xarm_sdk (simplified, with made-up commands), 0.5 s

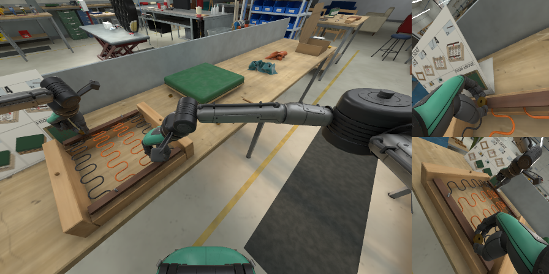R 418 151 84, 1 2 -100, 32 95 3, 17, tips 14 31 124, 24 62 125, 6 64 125, -10 41 59, -21 40 53. L 545 491 83, -1 3 -100, -35 -94 -3, 17, tips 16 -31 124, 24 -64 125, 6 -63 125, -9 -40 58, -21 -40 53. Base. Head 0 38. Camera 154 0 465, 68 0 -73, 0 -100 0
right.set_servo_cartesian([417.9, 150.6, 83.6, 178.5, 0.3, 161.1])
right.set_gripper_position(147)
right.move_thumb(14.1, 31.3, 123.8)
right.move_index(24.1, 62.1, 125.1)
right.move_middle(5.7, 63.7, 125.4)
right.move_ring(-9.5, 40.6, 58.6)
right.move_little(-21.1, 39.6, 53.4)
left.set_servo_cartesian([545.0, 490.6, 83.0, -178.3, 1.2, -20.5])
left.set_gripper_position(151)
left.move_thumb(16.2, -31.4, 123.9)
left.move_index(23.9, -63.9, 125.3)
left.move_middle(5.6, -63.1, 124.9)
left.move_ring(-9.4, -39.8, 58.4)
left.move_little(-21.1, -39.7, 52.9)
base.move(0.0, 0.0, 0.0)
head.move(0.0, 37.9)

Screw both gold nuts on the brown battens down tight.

right.set_servo_cartesian([418.0, 150.9, 83.1, 178.2, 0.7, 107.7])
right.set_gripper_position(14)
right.move_thumb(16.8, 51.0, 116.5)
right.move_index(22.7, 52.8, 122.4)
right.move_middle(5.5, 52.8, 121.3)
right.move_ring(-10.5, 42.1, 55.8)
right.move_little(-20.9, 40.3, 52.5)
left.set_servo_cartesian([543.6, 489.7, 82.6, -178.9, 0.3, -74.0])
left.set_gripper_position(20)
left.move_thumb(16.2, -49.8, 117.1)
left.move_index(21.8, -53.9, 122.1)
left.move_middle(5.7, -54.1, 121.1)
left.move_ring(-10.4, -41.4, 56.5)
left.move_little(-21.2, -41.2, 51.2)
